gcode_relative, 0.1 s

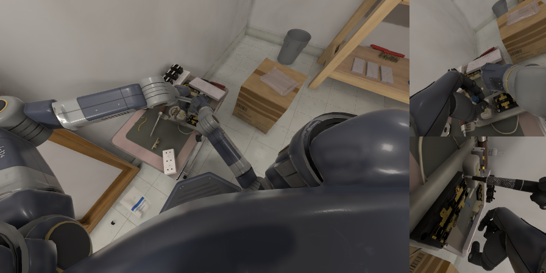R 513 -174 524, 47 -66 -59, 82 58 1, 13, tips 18 27 106, 18 67 108, 7 44 74, -10 40 66, -21 39 59. L 471 -56 609, 3 -2 -100, -83 56 -4, 5, tips 18 -37 124, 23 -56 125, 6 -57 124, -10 -43 56, -22 -42 51. Camera 91 -19 1083, 42 -14 -90, -31 -95 0

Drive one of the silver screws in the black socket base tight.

T1 G91 G1 X0.0 Y0.0 Z0.0 A0.0 B0.0 C0.0 S13.3
T2 G91 G1 X0.2 Y0.5 Z-0.1 A-0.3 B0.0 C-7.6 S0.0
